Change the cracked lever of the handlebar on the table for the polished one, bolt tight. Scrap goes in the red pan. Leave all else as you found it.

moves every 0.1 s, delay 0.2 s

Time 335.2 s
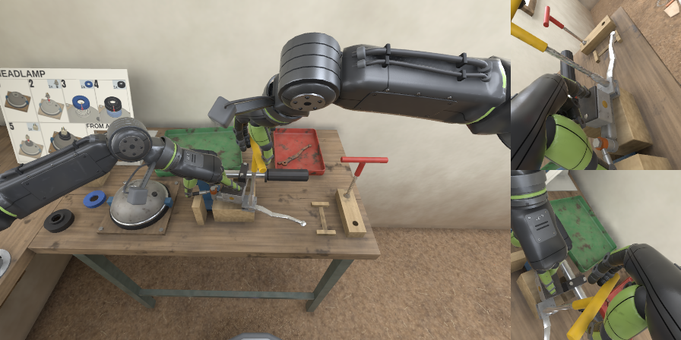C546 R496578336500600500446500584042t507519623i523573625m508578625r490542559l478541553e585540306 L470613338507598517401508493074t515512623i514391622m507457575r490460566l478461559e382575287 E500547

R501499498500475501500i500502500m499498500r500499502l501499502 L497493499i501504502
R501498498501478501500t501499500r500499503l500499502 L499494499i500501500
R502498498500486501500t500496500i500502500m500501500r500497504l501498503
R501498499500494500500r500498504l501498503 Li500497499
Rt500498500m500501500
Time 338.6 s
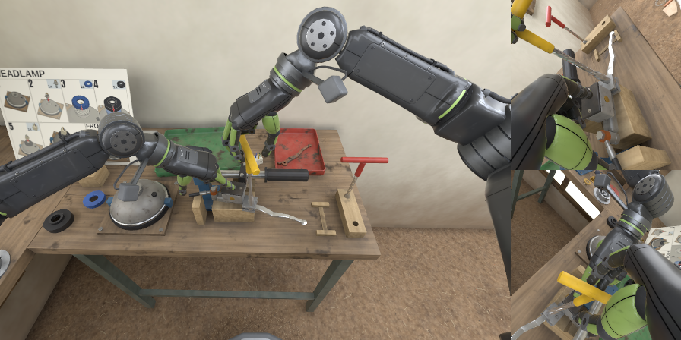C547 R495577336500600500402500480034t515523625i524571626m506572625r490540567l478539560e580552309 L468611337506598516400507493072t515512623i516394624m507457575r490460566l478461559e381573286 E500547

hold
hold
Rt500508500i498497500m498496501
Rt501515497i499493498m498493497
Rt502516496i499492498m498493497
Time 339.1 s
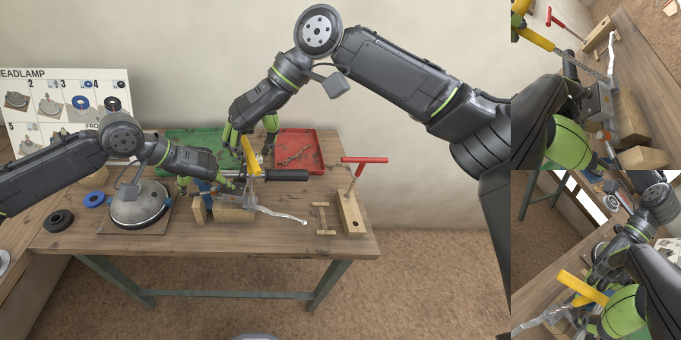C547 R495577336500600500403500475034t515523625i523571626m506572626r490540567l478539560e579552309 L468611337506598516400507493072t515512623i516394624m507457575r490460566l478461559e381573286 E500547

Rt503516495i500493498m500493497
Rt502513496i500493498m500493497
Rt502513496i500493498m500493497
Rt501515494
hold
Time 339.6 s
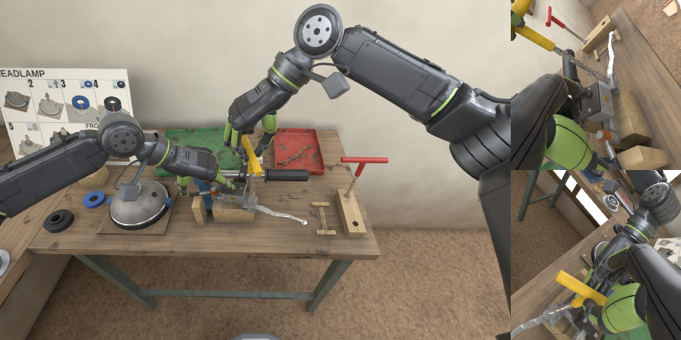C547 R495577336500600500403500475009t517539622i523563624m504564623r490540567l478539560e579552309 L468611337506598516400507493072t515512623i516394624m507457575r490460566l478461559e381573286 E500547

Ri499493498m501493497
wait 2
R501497499
R501495499
R500491499
R500489498
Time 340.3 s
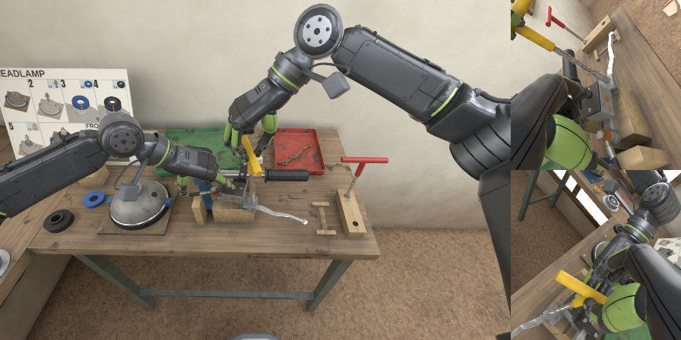C547 R496577336500600500403500475009t517540622i523564624m504564623r490540567l478539560e579551309 L468611337506598516400507493072t515512623i516394624m507457575r490460566l478461559e381573286 E500547

R501488498
R501488499
hold
R501496499
hold
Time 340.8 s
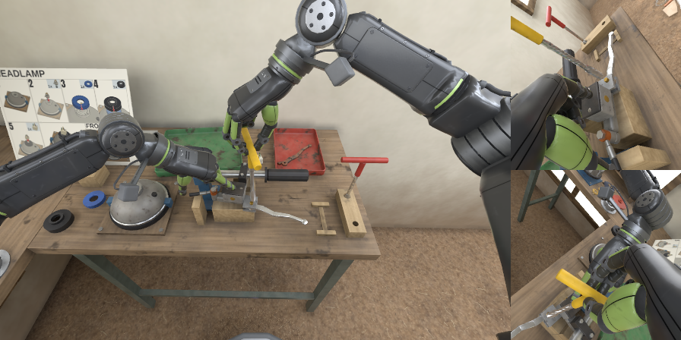C547 R495572336500600500403500475009t517540622i523564624m504564623r490540567l478539560e578549310 L468611337506598516400507493072t515512623i516394624m507457575r490460566l478461559e381573286 E500547

hold
R505499498500504500500
R510499498500509500500
R516499497500514501500
R519499497501517501500e527497487
R520498497501518500500
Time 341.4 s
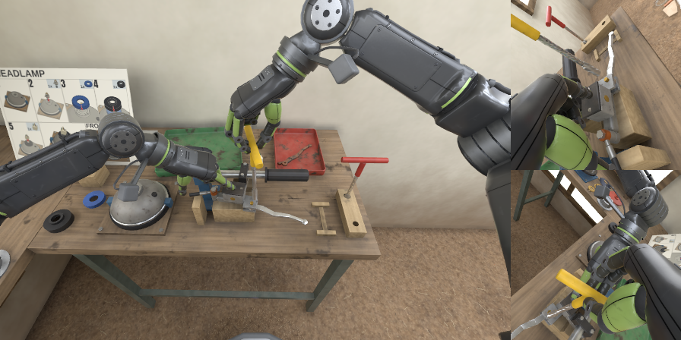C547 R498572335500600500401500484009t517540622i523564624m504564623r490540567l478539560e584549307 L468611337506598516400507493072t515512623i516394624m507457575r490460566l478461559e382573286 E500547

R520498497500518500500 L500496499
R519498497500518501500 L500486499
R519499497500518500500 L499475498500499500500
R520499497500518500500 L494468492498495500500
R520498497500519500500 L487466486496490500500
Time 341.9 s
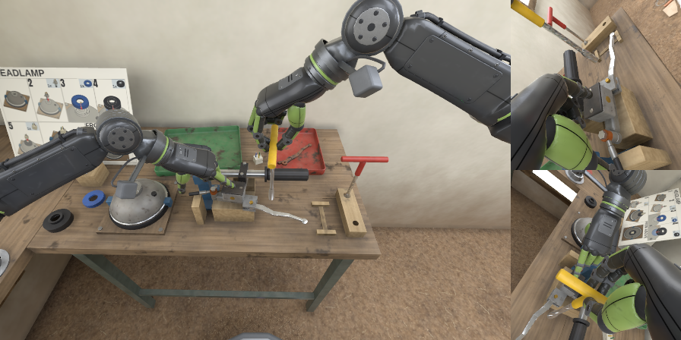C547 R508571334499600500402499518009t517540622i523564624m504564623r490540567l478539560e597547299 L468607337506598516400507493072t515512623i516394624m507457575r490460566l478461559e381571286 E500547

R519498496500519500500 L481468481495486501500
R519498496500518500500 L478472478494483501500
R519499497500518500500e515494485 L477473478494482500500
R519499498500518500500 L477474478494482500500
R519498498500518500500 L479477480494484501500
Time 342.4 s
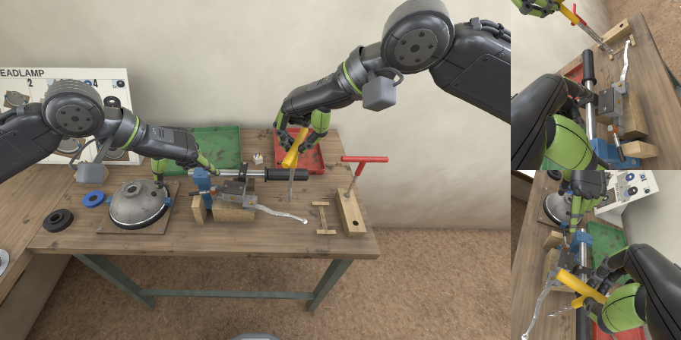C547 R519571333499600500414499550009t517540622i523564624m504564623r490540567l478539560e606545291 L458591329502600509405505470072t515512623i516394624m507457575r490460566l478461559e373562278 E500547

R520499497500519500500 L481480482495486501500
R520499497501519500500 L486484487496490500500
R519499497501518500500 L491488491497493500500
R519498497500518500500 L496494495498496500500
R520498497500518500500
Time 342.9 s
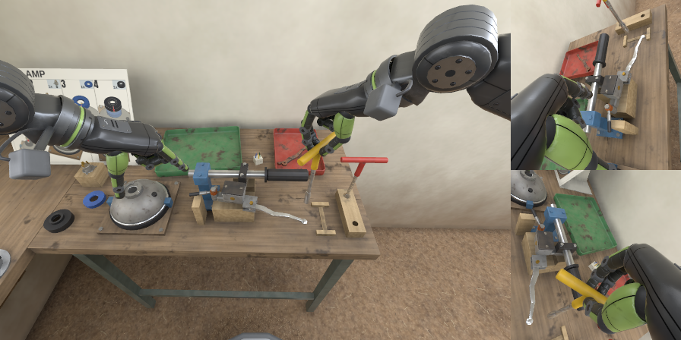C546 R530572332499600501439498579009t517540622i523564624m504564623r490540567l478539560e613544283 L448580320500600501416501445072t515512623i516394624m507457575r490460566l478461559e368557269 E500547

R520499497500518500500
R519499497500519500500
R521501497500519499500
R524506496500518499500
R531515496500518500500e513505479
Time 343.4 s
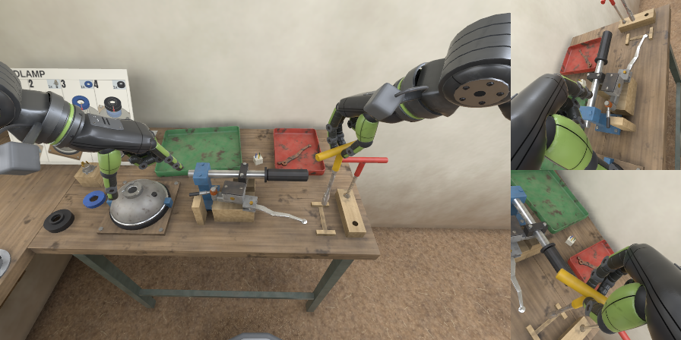C546 R540572331499600502470498595009t517540622i523564624m504564623r490540567l478539560e617544278 L448580320500600500417500444072t515512623i516394624m507457575r490460566l478461559e367557269 E500547

R537522495500518500500e515507473
R537524495500516500500
R532524495500514500500
R520520497500509500500
R509516498500504500500 L499499499
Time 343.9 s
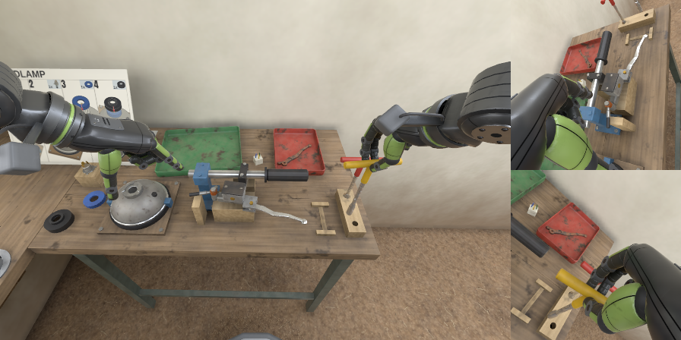C546 R558584329499600502500498600009t517540622i523564624m504564623r490540567l478539560e623548265 L448580320500600500417500444072t515512623i516394624m507457575r490460566l478461559e367557269 E500547

R502508499
hold
hold
hold
hold
